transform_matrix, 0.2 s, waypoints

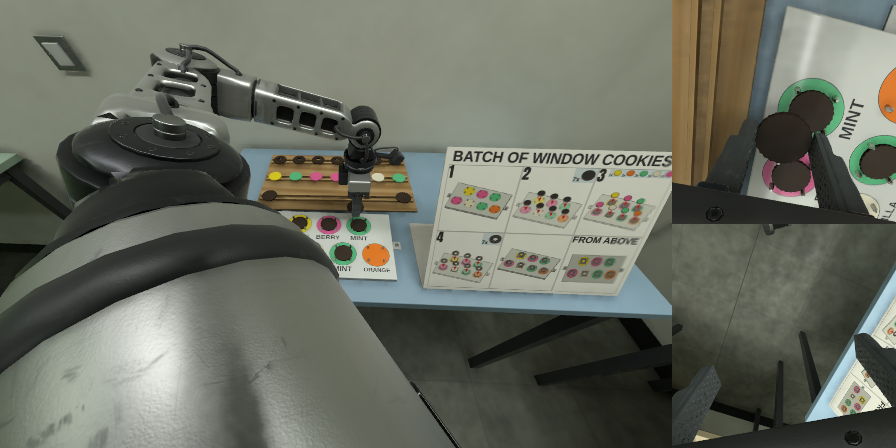R 305 -152 400, 0 0 -100, 0 100 0, 110. L 358 397 67, 0 0 -100, -58 -82 -1, 43. Base. Head 57 50. Camera 82 65 500, 35 54 -77, 84 -54 0
right matrix: -1.000 0.000 -0.001 0.305 0.000 1.000 0.000 -0.152 0.001 0.000 -1.000 0.400; gripper: 0.110
left matrix: 0.816 -0.578 0.004 0.358 -0.578 -0.816 0.004 0.397 0.001 -0.005 -1.000 0.067; gripper: 0.043
base: 0.000 0.000 0.000
head: 0.996 0.872

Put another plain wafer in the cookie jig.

right matrix: -1.000 0.000 0.000 0.305 0.000 1.000 0.000 -0.152 0.000 0.000 -1.000 0.400
left matrix: 0.817 -0.576 -0.001 0.309 -0.576 -0.817 0.001 0.388 -0.002 0.000 -1.000 0.066; gripper: 0.037
head: 0.994 0.872
